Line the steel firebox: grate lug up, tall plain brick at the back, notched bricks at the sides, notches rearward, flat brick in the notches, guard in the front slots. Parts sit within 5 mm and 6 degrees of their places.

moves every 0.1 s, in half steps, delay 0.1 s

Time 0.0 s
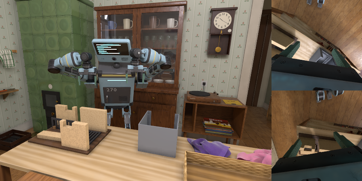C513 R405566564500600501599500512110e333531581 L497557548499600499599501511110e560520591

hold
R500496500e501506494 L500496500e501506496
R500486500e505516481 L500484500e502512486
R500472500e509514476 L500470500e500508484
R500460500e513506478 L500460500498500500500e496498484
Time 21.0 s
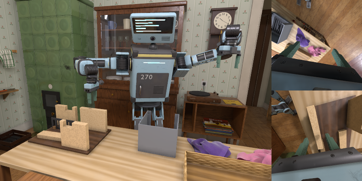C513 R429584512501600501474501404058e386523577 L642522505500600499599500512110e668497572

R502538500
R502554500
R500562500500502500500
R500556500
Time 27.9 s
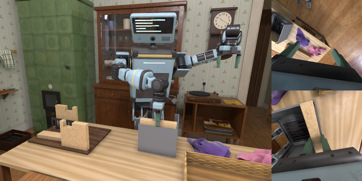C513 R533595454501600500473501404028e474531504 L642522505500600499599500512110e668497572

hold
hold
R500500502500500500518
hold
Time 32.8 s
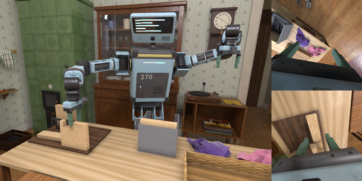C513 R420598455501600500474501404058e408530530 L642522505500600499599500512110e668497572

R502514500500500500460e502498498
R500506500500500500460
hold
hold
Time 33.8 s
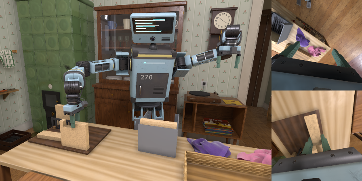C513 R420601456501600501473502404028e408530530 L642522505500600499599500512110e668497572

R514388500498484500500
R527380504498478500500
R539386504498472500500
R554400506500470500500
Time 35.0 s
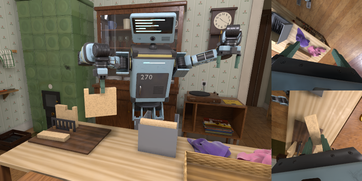C513 R460553462501600501534501406028e415513524 L642522505500600499599500512110e668497572

R608480516498470502500e550484466
R608482516500470500500e553488466
R608486516500468500500e558490467
R606490516500470500500e562490468
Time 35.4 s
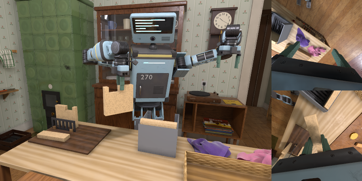C513 R484551465501600501555500417028e425510517 L642522505500600499599500512110e668497572

R608490516498470500500e568488469
R608494518500470500500e572492471
R608492518500468500500e577492472
R608490516498468500500e581492476
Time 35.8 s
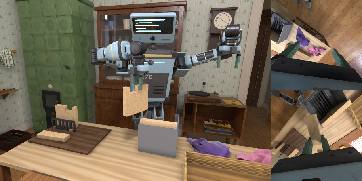C513 R508551469501600501573500432028e440509510 L642522505500600499599500512110e668497572

R608492516498470500500e586492481
R608488518498470500500e589490487
R606492518500470500500e594494490
R606494518500470500500e596496496
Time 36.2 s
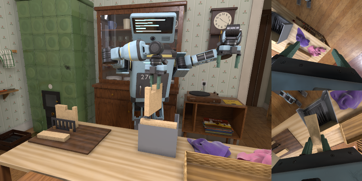C513 R531550473501600501587500452028e459507505 L642522505500600499599500512110e668497572

R604490517498470500500e598494503
R595492516498474500500e592494508
R581498514500482500500e581496512
R554504510500490500500e556502510
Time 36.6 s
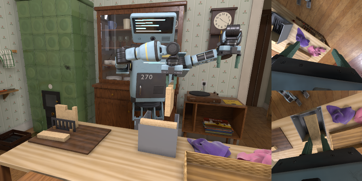C513 R554551476500600501596500471028e480507506 L642522505500600499599500512110e668497572

R529504504498496500500e529502506
R510504500e512502502
Re502498502
hold
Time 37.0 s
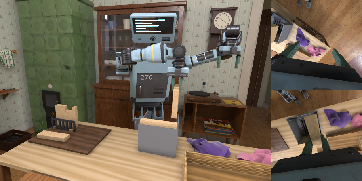C513 R560553477500600501597500474028e489509507 L642522505500600499599500512110e668498572

hold
hold
hold
hold
hold
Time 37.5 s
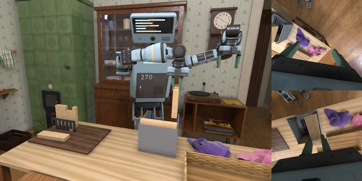C513 R560553477500600501597500474028e489509507 L642522505500600499599500512110e668497572

hold
hold
R498490502
hold
hold
R500492502
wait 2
R500510502
R499530504498500502500
R498544500
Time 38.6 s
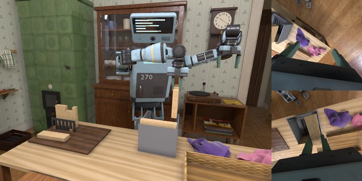C513 R560554477501600501597500474028e488509507 L642522505500600499599500512110e668497572

R497542494
R497540492
R497538494
R500540500
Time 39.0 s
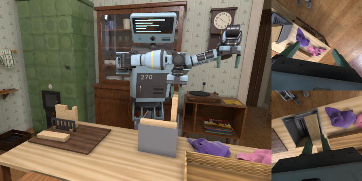C513 R559566476500600501597501474028e488515506 L642522505500600499599500512110e668497572

R504548501
R506560501500500498500
R508568499
R506564499
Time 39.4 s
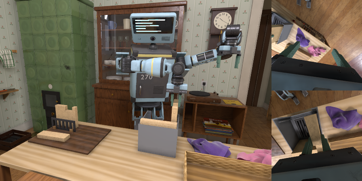C513 R560578476501600501597500474028e488522505 L642522505500600499599500512110e668497572

R504554501498500500500
R502538502
R500524502
R500514502500500502500
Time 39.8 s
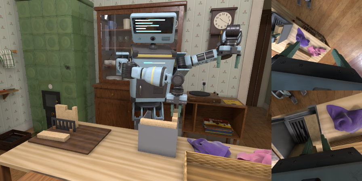C513 R561593475501600500596499474028e489529506 L642522505500600499599500512110e668497572

R500508502
R500500502
hold
hold
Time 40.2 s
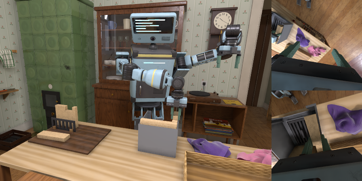C513 R561596476500600501596500474028e491531506 L642522505500600499599500512110e668497572

R500500500500500500518
hold
hold
hold
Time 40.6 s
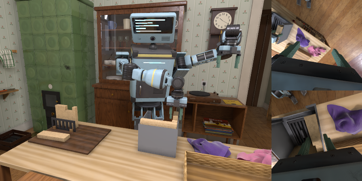C513 R561596476500600500596500474046e491531506 L642522505500600499599500512110e668497572

R498492500
R498474500
R490452503500502500512
R471436508500504500500
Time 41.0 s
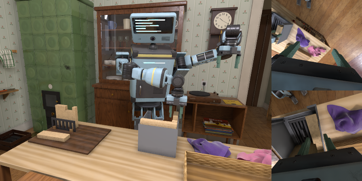C513 R561592476500600501596500473046e490530506 L642522505500600499599500512110e668497572

R444442515500510500500
R418466520500518500500
R403484525500524500500e394482492
R397494528500526500500e391486500
